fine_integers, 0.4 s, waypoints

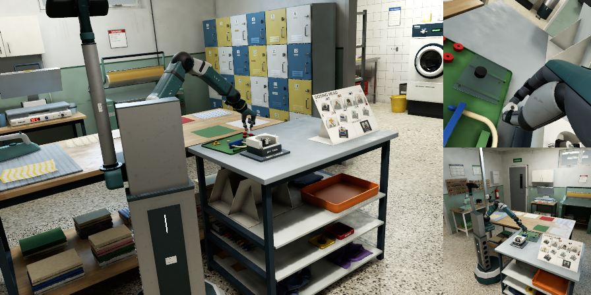R 344 -576 119, 17 4 -98, 19 -98 0, 4, tips 15 33 125, 16 60 126, 7 45 63. Base. Camera -1511 136 624, 92 -27 -29, -31 -95 -8
34397,-57603,11876,-30959,-2916,-2765,433,1532,3293,12458,1599,5953,12603,658,4499,6256,0,0,0

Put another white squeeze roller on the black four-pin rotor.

24583,-59377,14112,-31218,-638,-2758,0,1613,4386,12172,1763,4897,12265,656,4501,6236,-5,0,2
